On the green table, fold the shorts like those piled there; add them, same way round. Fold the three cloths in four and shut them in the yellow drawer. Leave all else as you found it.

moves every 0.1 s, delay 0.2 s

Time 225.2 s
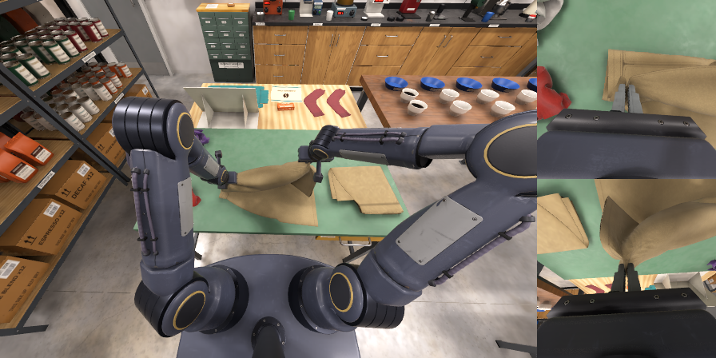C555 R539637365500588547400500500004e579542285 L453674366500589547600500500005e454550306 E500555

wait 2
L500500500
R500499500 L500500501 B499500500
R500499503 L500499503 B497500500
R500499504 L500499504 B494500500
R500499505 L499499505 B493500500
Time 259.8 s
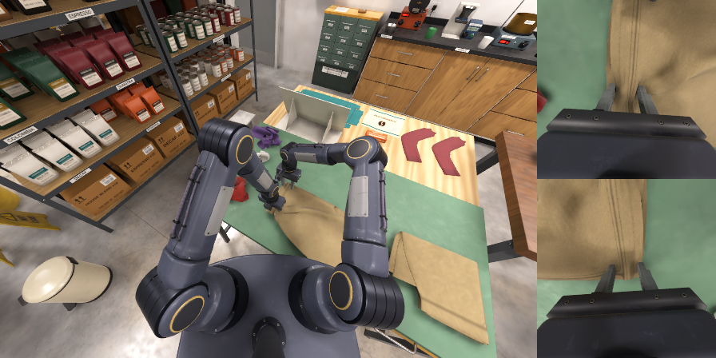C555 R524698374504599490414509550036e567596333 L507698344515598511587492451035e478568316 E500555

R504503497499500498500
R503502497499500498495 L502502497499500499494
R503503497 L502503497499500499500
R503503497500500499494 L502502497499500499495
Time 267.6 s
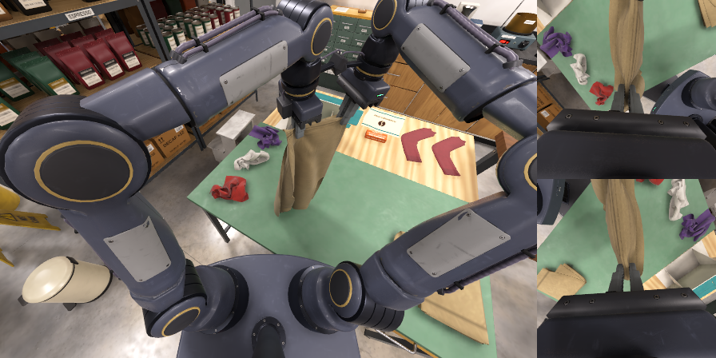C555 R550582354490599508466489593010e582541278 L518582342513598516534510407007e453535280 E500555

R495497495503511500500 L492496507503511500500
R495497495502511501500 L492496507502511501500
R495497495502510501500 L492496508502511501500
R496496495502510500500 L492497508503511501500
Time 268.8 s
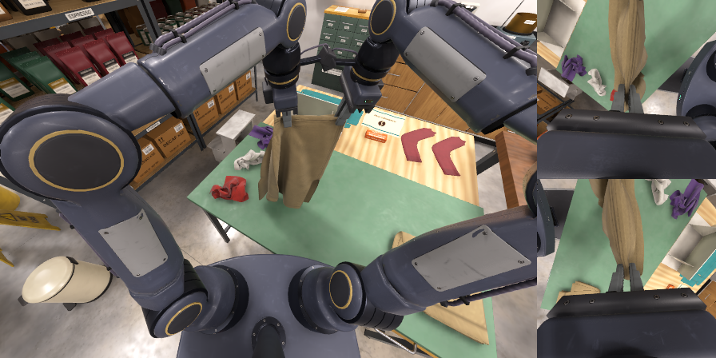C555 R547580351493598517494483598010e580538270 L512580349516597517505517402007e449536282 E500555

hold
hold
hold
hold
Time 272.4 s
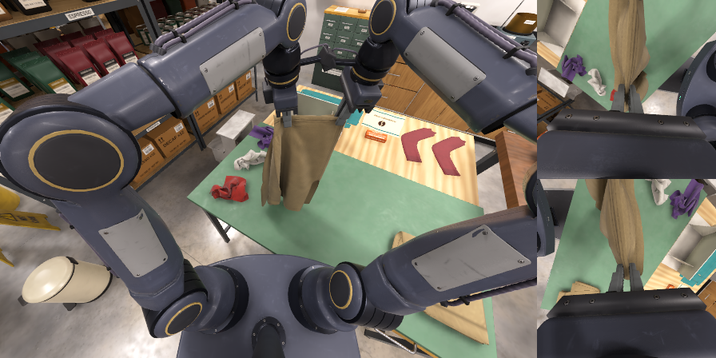C555 R547580351493598517494483598010e580538271 L512580349516597518505517402007e449536282 E500555

hold
hold
B498497497
B494491491
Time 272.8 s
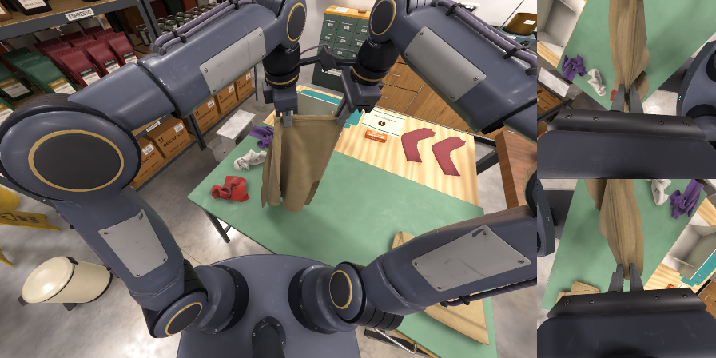C555 R547580351493598517494483598010e580538271 L512580349516597517505517402007e449536282 E500555

B488482482
B482473474
B477466467
B473460460
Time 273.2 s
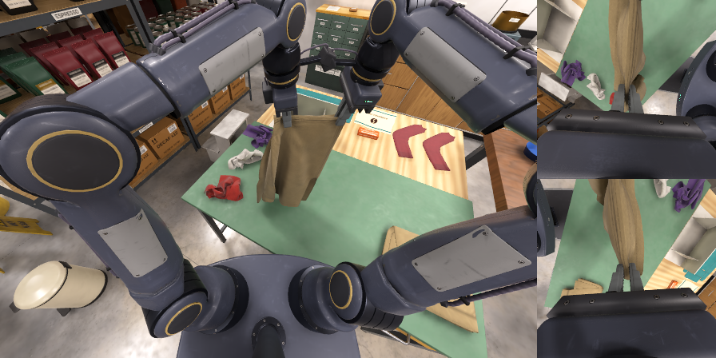C555 R547580351493598517494483598010e581538270 L512580348516597517505517402007e450536281 E500555

B469455454
R501499498 B466451451
B464448448
B462446446
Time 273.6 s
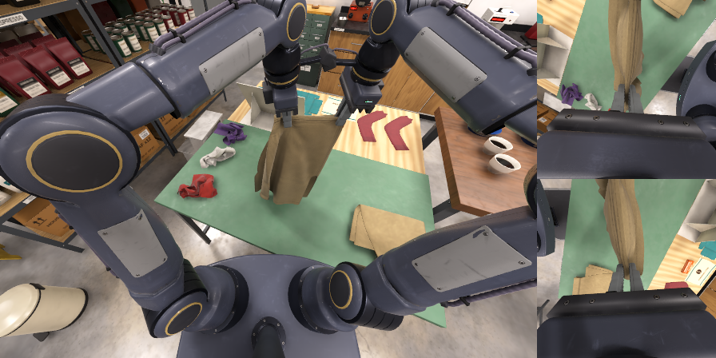C555 R547580351493598517494483598010e577538273 L512580348516597517505517402007e446536282 E500555

B462446445
B462447446
B463448447
B467452452
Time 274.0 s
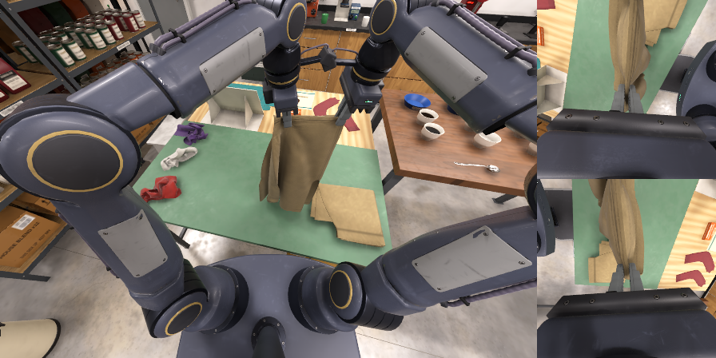C555 R547580351493598517494483598010e576538274 L512580349516597518505517402007e445536282 E500555

B471457457
B474462461
B479470469
B484477477
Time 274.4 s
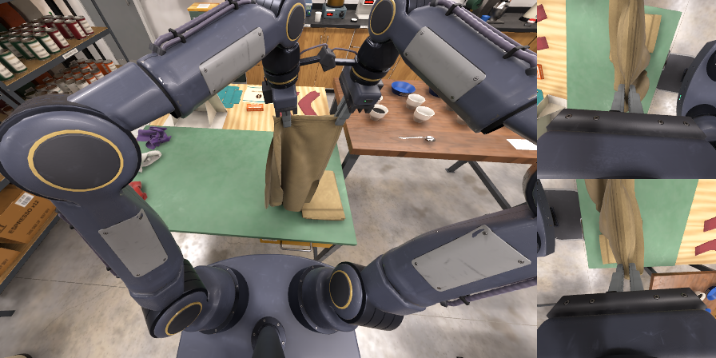C555 R546580351492598517494483598010e577538273 L511580349516597518505517402007e446536283 E500555

B490484484
B496493493
hold
hold
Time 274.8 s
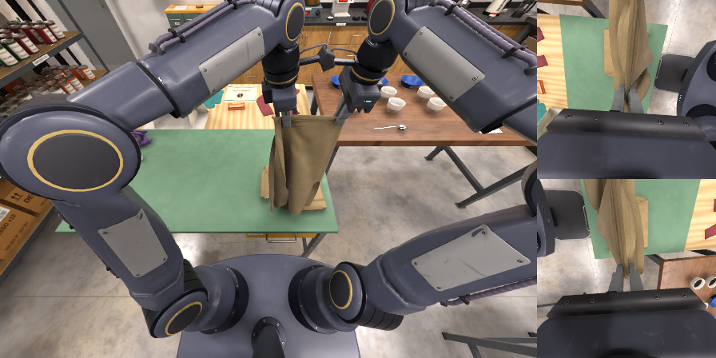C555 R546580352492598517494482598010e579538272 L511580349516597518505517402007e448536283 E500555

hold
hold
hold
hold
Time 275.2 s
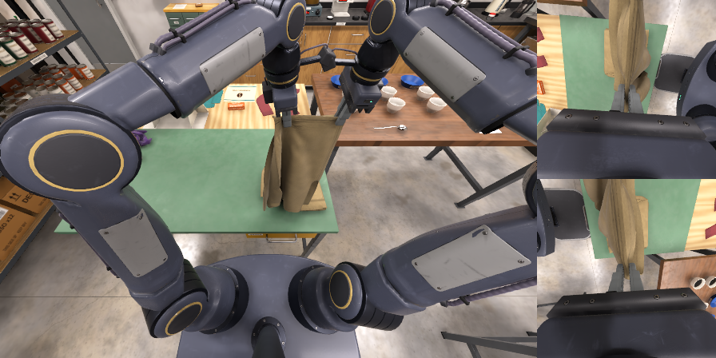C555 R547580351493598517494483598010e581538270 L512580349516597517505517402007e450536282 E500555

hold
hold
hold
hold
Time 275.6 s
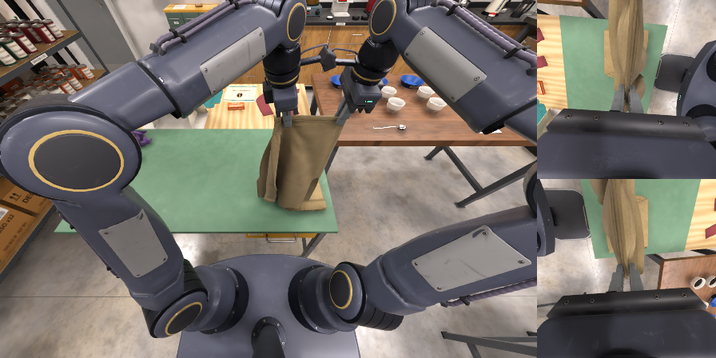C555 R547580351493598517494483598010e580538270 L512580349516597518505517402007e450536282 E500555

hold
hold
hold
hold
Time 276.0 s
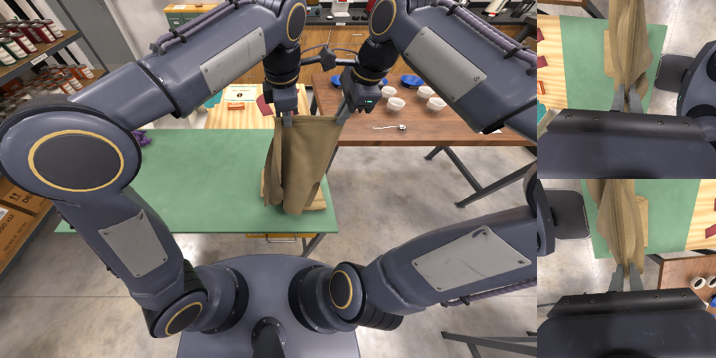C555 R547580351493598517494483598010e580538270 L512580349516597518505517402007e449536282 E500555

hold
hold
hold
hold
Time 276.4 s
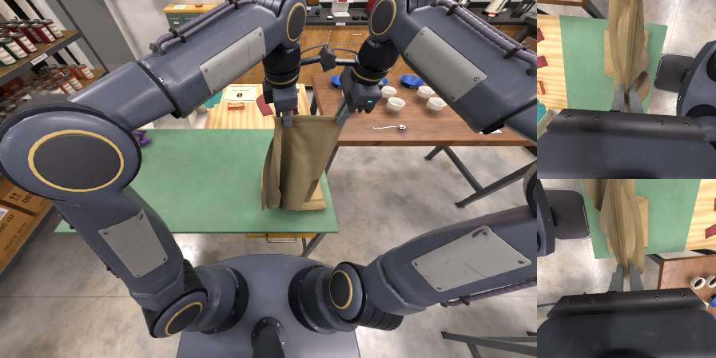C555 R547580351493598517494483598010e580538270 L512580349516597518505517402007e449536282 E500555

hold
hold
hold
hold
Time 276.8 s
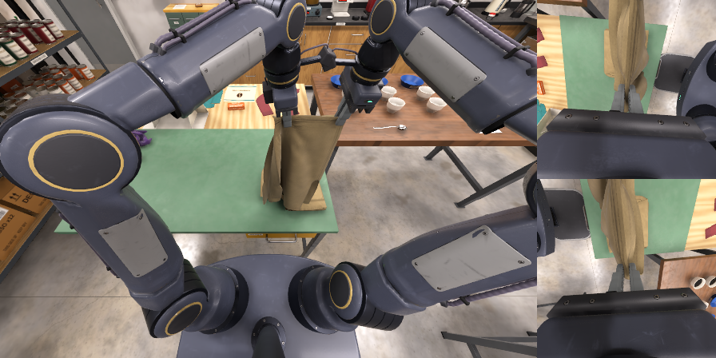C555 R547580351493598517494483598010e580538270 L512580349516597518505517402007e449536282 E500555

hold
hold
hold
hold
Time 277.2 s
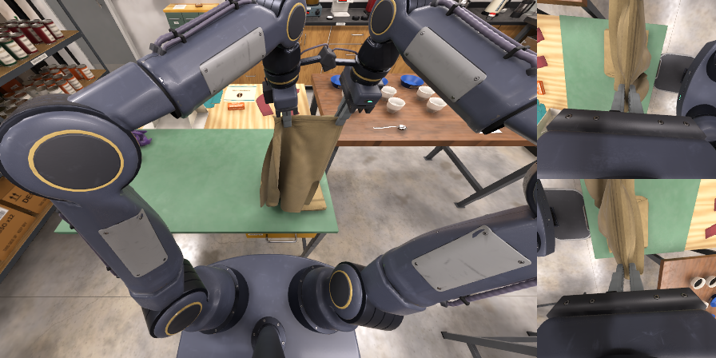C555 R547580351493598517494483598010e580538270 L512580349516597518505517402007e449536282 E500555

hold
hold
hold
hold
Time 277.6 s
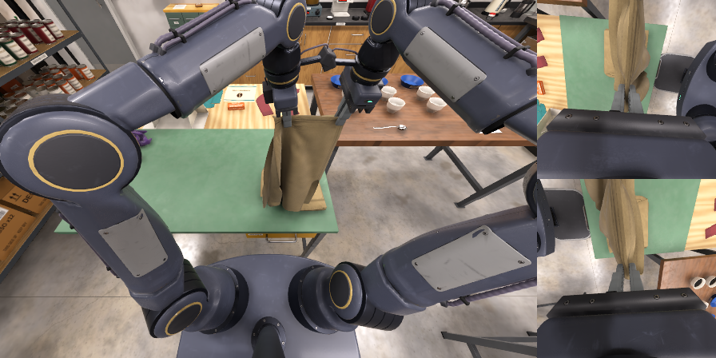C555 R547580351493598517494483598010e580538270 L512580349516597518505517402007e449536282 E500555

hold
hold
hold
hold
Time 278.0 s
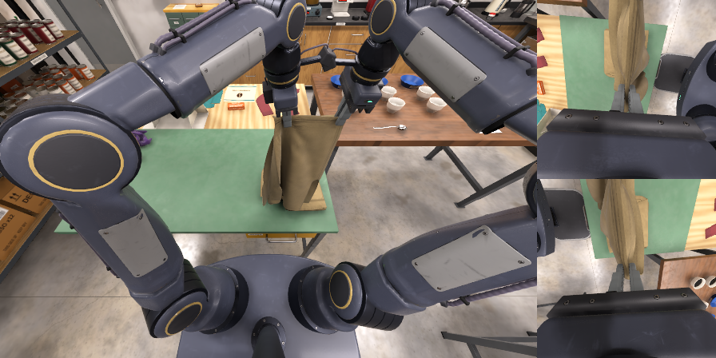C555 R547580351493598517494483598010e580538270 L512580349516597518505517402007e449536282 E500555

hold
hold
hold
hold
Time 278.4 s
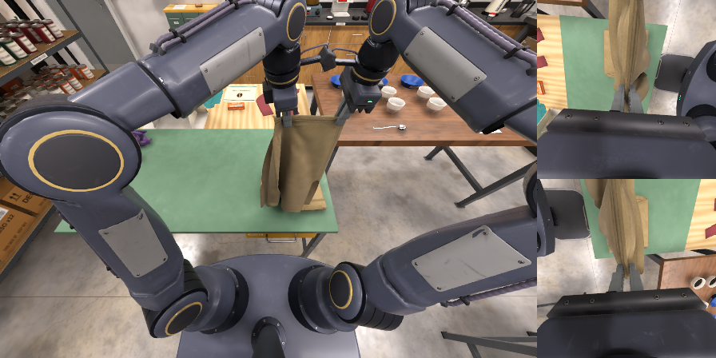C555 R547580351493598517494483598010e580538270 L512580349516597518505517402007e449536282 E500555

hold
hold
hold
hold
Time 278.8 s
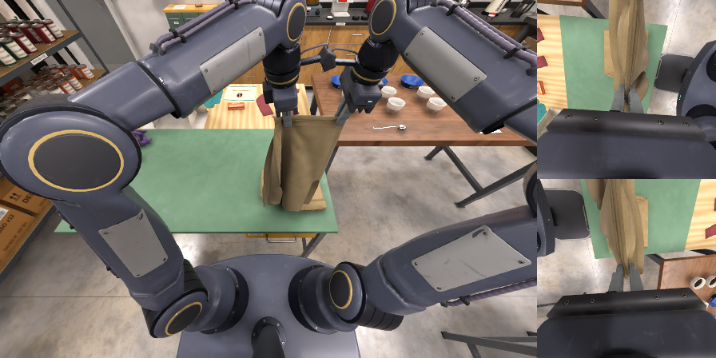C555 R547580351493598517494483598010e580538270 L512580349516597518505517402007e449536282 E500555

hold
hold
R500500507 L500500507500500500500
R501502517500499500500 L502501516500499500500
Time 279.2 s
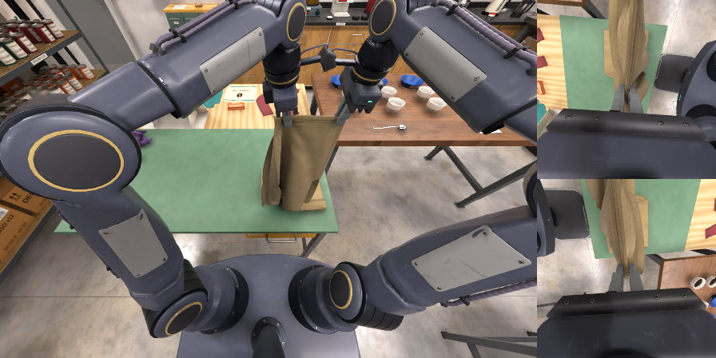C555 R547580351493598517494483598010e580538270 L512580349516597518505517402007e449536282 E500555

R502503521 L502503521
R502502520500499500500 L502503520
R501501519 L502502519501499499500
R501503518501499500500 L502502517
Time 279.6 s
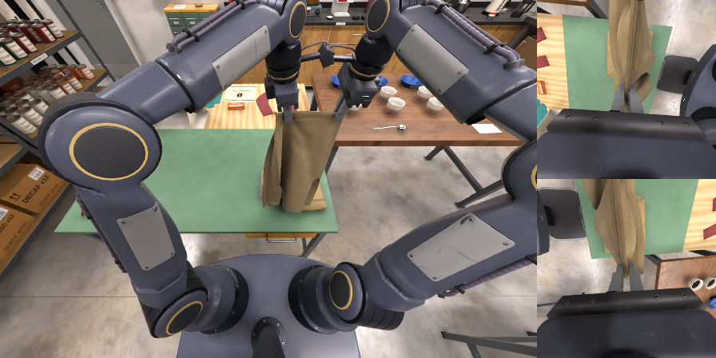C555 R547581359492598516493483598010e580540277 L513581356516597517506517402007e453537286 E500555

R504508513 L504507513
R508513508 L507513508
R510515505500500500500 L510516505
R510515504 L510515504
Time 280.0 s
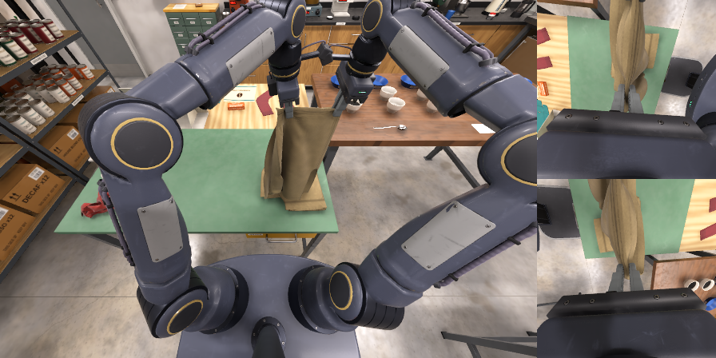C555 R549584366492598517492482598010e580542284 L515584363516597518508517402007e456540292 E500555

R511514507502500500500 L511513507502500500500
R512511510503500500500 L513510510503500500500
R514509511504500500500 L514509510504500501500
R514509512504500500500 L513510511504500500500
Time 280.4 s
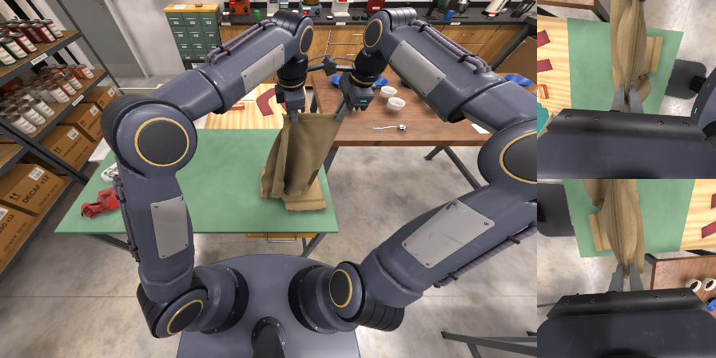C555 R554591370492598518492481598010e582543284 L520590367516597520508519402007e460543295 E500555

R511510512504500500500 L510510512504500500500
R506511512504500500500 L506511513505500500500
R502512514505500500500 L502513514505500500500
R499513515505500500500 L499513514505500500500
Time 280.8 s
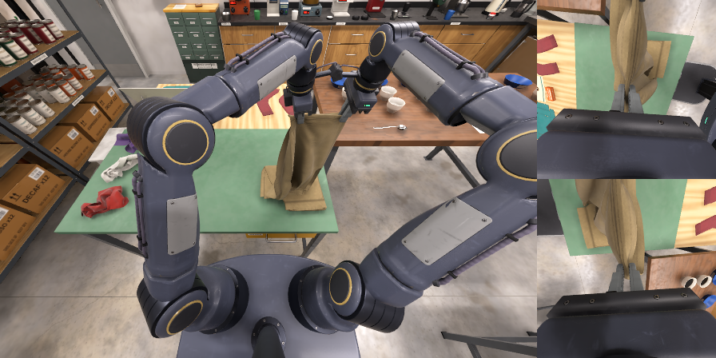C555 R560596376491597524493475597010e584545286 L526596373515595526508525404007e465546298 E500555

R498513514505500500500 L498513515505500501500
R499513515505500500500 L498514515505501501500
R499513515505500501500 L499513515505501500500
R498514514505500501500 L498513515505500500500
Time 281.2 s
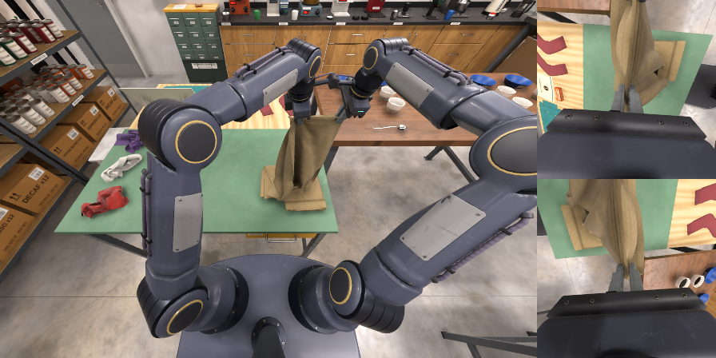C555 R560603383491594531493468594010e585547289 L526603381515593533507532406007e467548300 E500555

R498513514505500500500 L497513514505500500500
R497513514505500500500 L496513514505500500500
R495513514506500500500 L496514514505500500500
R495513514506500500500 L496514514505500500500
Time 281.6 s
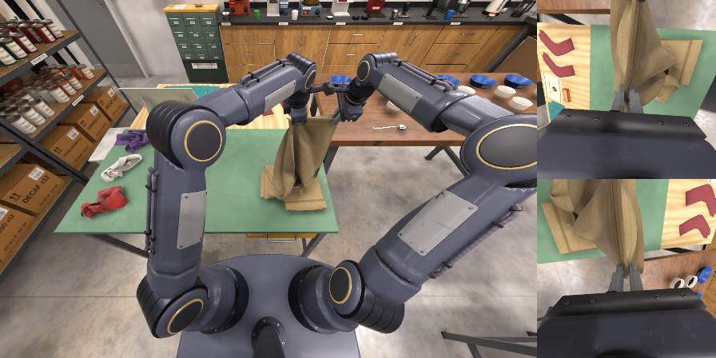C555 R560608389490592537493462592010e585549291 L525608387515591539507538408006e467549302 E500555

R495514514505499500500 L495513514506500500500
R495514514505499500500 L495513514506500500500
R496513514505500500500 L495514514505500501500
R496513514505500501500 L496513514505500501500
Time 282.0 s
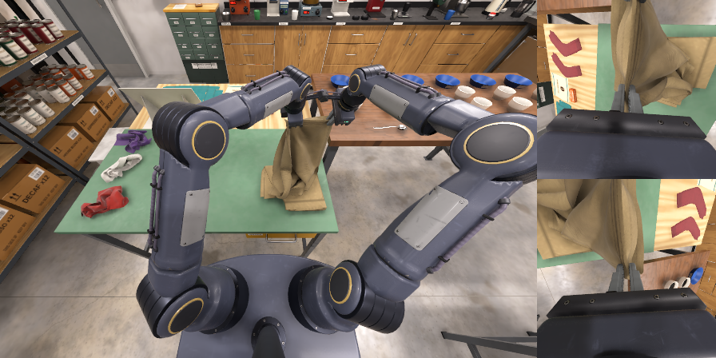C555 R558615396490589544493455589010e585551295 L524615394514588546507545411006e468551304 E500555

R495514514505500501500 L496513514505500500500
R496513513505500500500 L495513513505500500500
R497507508 L496507508
hold
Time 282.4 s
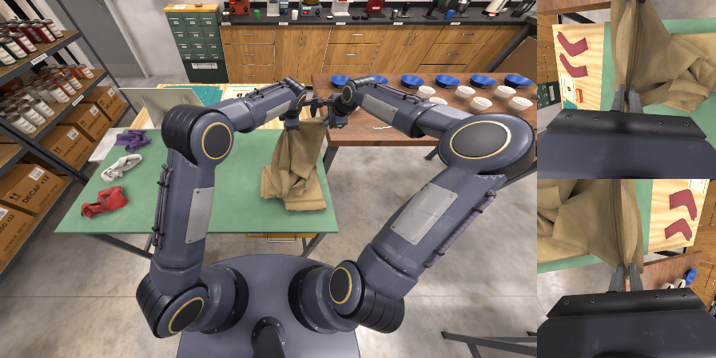C555 R556622404489585551493448585010e585555300 L522622401513584552506552415006e470555308 E500555

R499498498 L499498498501500500500
hold
hold
hold
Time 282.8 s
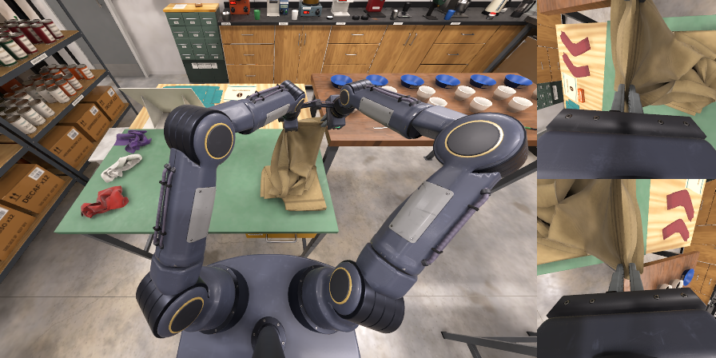C555 R556623404489585552493447585010e585555301 L522623402513584553506553415006e470555308 E500555

L499499499
hold
L498499499
hold
L499499499
L499499499
hold
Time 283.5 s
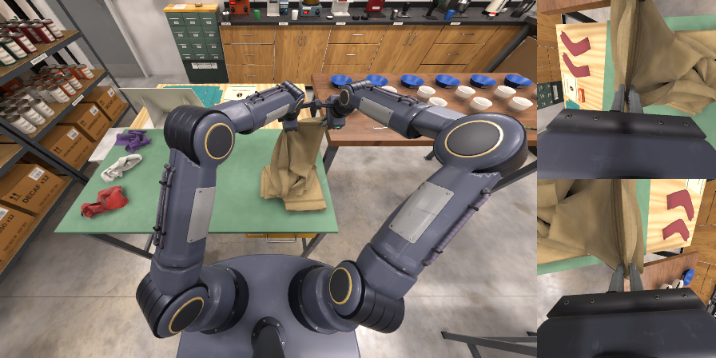C555 R556623404489585552493447585010e585555301 L522623402513584553506553415006e470555308 E500555

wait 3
R498487491497500500500 L498487491497500499500
R497475483493500500500 L497474483493500499500
R496469480492500499500 L495468480492500499500
R496470481491500499500 L496471480491500499500
R497471481491500499500 L496472481491500500500
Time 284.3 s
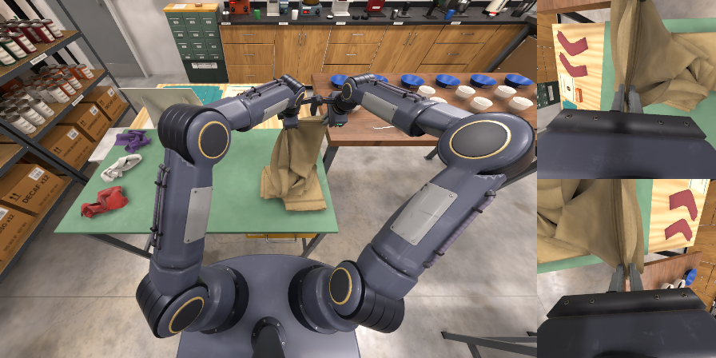C555 R556618401489587548493452587010e584553298 L521618398514586549507548413006e468553306 E500555

R497472481491500499500 L496471481492500500500
R497470480491501499500 L496469480492500499500
R496471480492501499500 L496470480491500499500
R496471481492500499500 L496471480491500500500
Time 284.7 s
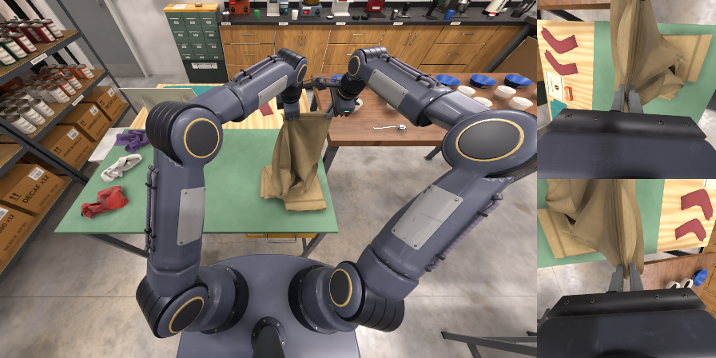C555 R555605393490593535493464593010e582550296 L520605390515592537507537407006e465551304 E500555

R497471480491500499500 L496472480491500500500
R495475477492500498500 L495476477492500498500
R493479474494501497500 L492481474494500497500
R491481471495501497500 L490484472495500497500
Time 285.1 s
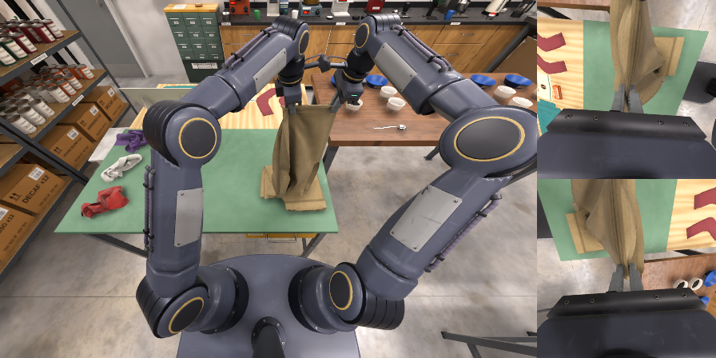C555 R553591383492597522493477597010e578548295 L519591381516596524508523403006e464549303 E500555

R490482470496501497500e499494490 L490486470495501497500
R490483470496501496500 L490487471496501497500
R491484470496501496500 L490487471496501496500
R490484470496500497500 L490488470495501496500
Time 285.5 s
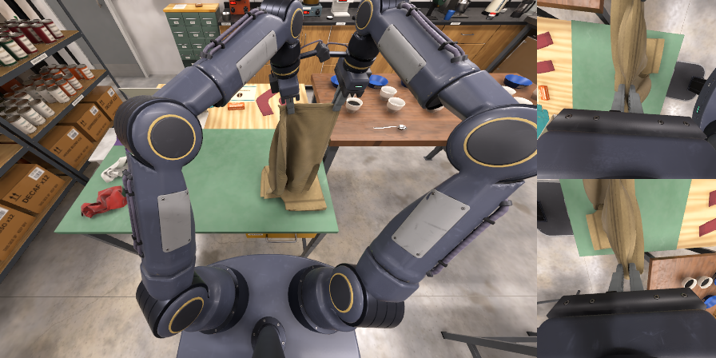C555 R550584373496599516493484598010e577545291 L516585371520596517508516402006e459545298 E500555

R489486470496500497500 L489490470495501497500
R488492469496501497500 L489495470497501498500
R488497468497501497500 L488499468497501497500
R487499467497501497500 L487501467497501497500
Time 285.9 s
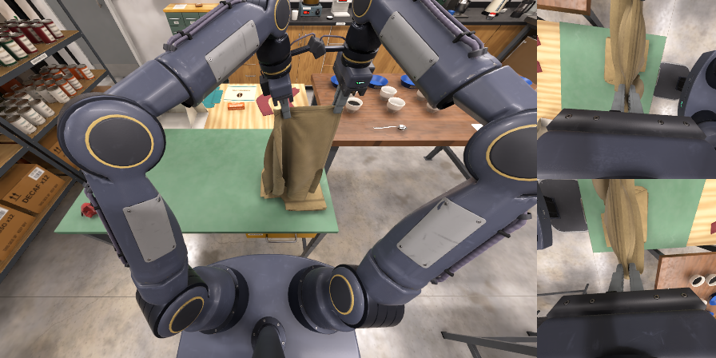C555 R546577360501600510493490599010e576541285 L512581358526596511507509401006e450539290 E500555

R486498467497501497500 L487501468497501497500
R487499467497501497500 L487502468497501498500
R487499468498501497500 L487502468497501498500
R488499468498501498500 L487502468497501497500
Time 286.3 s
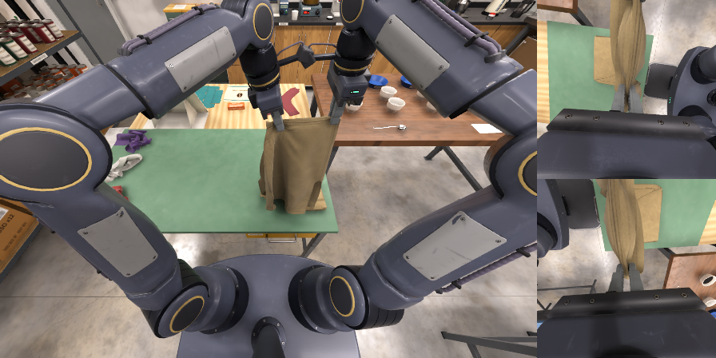C555 R540577344506600505495495600010e576538276 L506581343530595506506505400006e438535277 E500555

R487500467497500498500 L487503467497501497500
R488504468498500498500 L488507469498501498500
R490509470499501498500 L490511471
R491512471 L491514472499501499500
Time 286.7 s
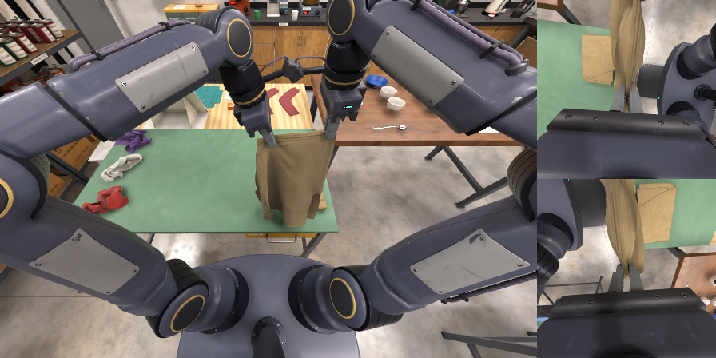C555 R535577332510600502495499600010e576536271 L501583331534594503505501400006e431534269 E500555

R491514470500501499500 L491515471500501498500
R490515470500501498500 L490516470
R490515471 L490516471500501499500
R492518475 L492519475499501499500
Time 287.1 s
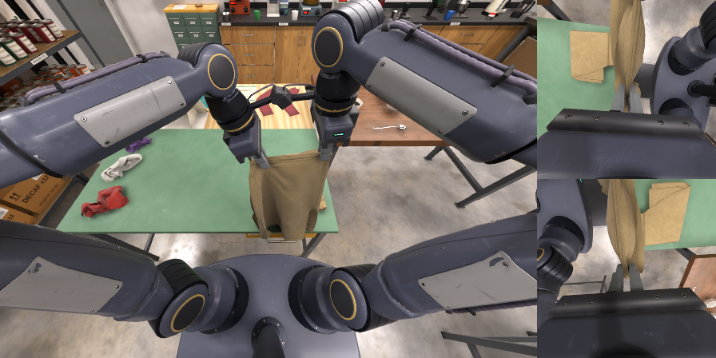C555 R531583318512599501497499600010e577535261 L497590317536593502504501400006e422535256 E500555

R494520480500500499500 L494521481
R496526487 L496526488
R498531494 L497531494
R499532498 L498532498
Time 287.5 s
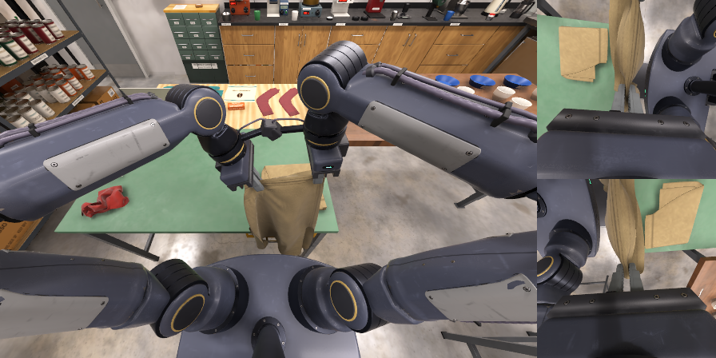C555 R528591309514599501497499600010e578535257 L494598308537593502503500400006e419536250 E500555

R499532498 L499533498
R499532497 L499533497
R499532497 L498532496
R499532497 L498531497
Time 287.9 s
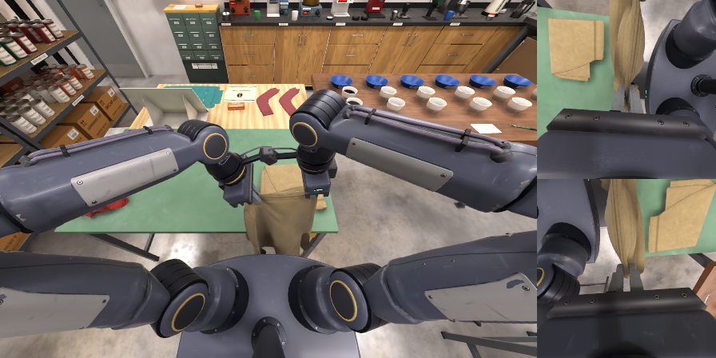C555 R527605307514599501497499600010e578535258 L493612307537593501503500400006e420536251 E500555

R499530497 L498530497
R499518498 L499519498
hold
hold
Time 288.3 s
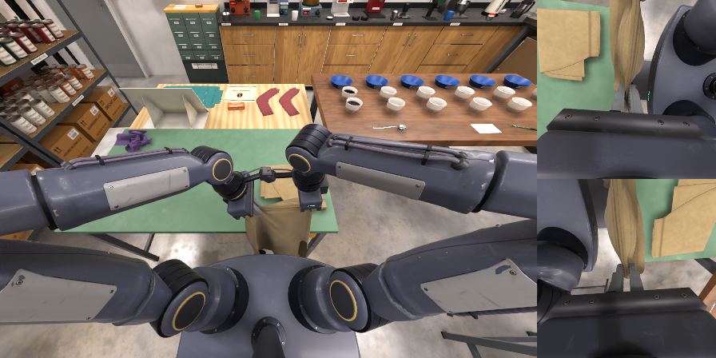C555 R526621306515599501498500600010e577535263 L492628305537593501503500400006e422535257 E500555

hold
hold
hold
R501499499 L501499499
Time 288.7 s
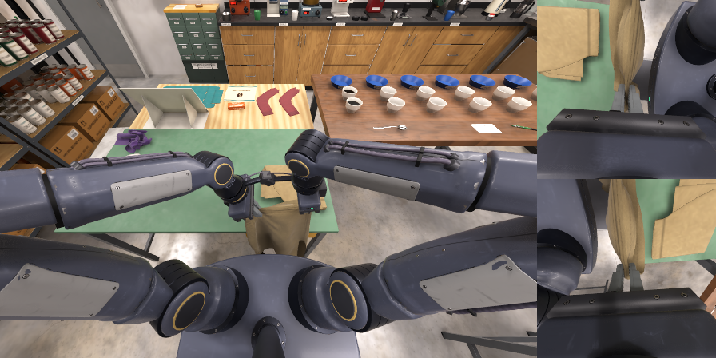C555 R526621306514599501498499600010e577535263 L492628306537593501503500400006e422535257 E500555

hold
R501500499
hold
hold
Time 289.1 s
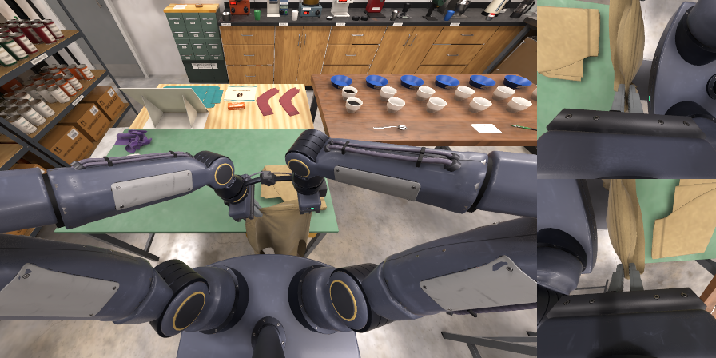C555 R526621306514599501498499600010e577535263 L493628306537593501503500400006e423535257 E500555

hold
R500499499
hold
hold
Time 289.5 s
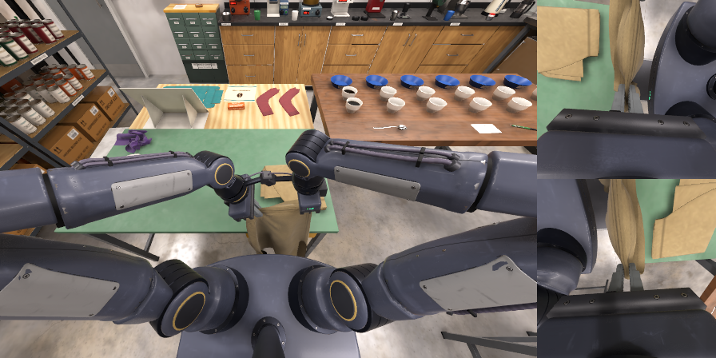C555 R526621306514599501498499600010e577535263 L493628306537593501503500400006e423535257 E500555

hold
hold
hold
hold
